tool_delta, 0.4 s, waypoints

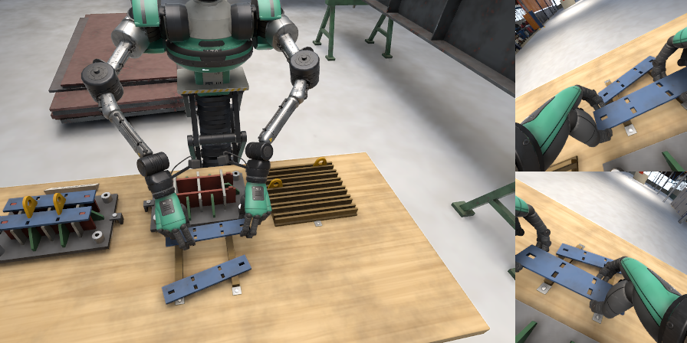R -163 726 510, 24 97 6, 24 0 -97, 43, tips 15 17 124, 23 75 126, 6 75 125, -10 41 58, -21 40 53. L -10 725 546, -24 97 -6, -23 0 97, 42, tips 15 -18 124, 24 -75 125, 7 -75 125, -9 -41 58, -21 -40 53. Base. Camera 794, 3 68 73, 100 -4 0

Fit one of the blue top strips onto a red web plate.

R507437450500500500486t501519497i499490499m500491498r500501498l500500500 L518563453500500500486t501481496i499509498m499509497r500500499l500499498 B500500500
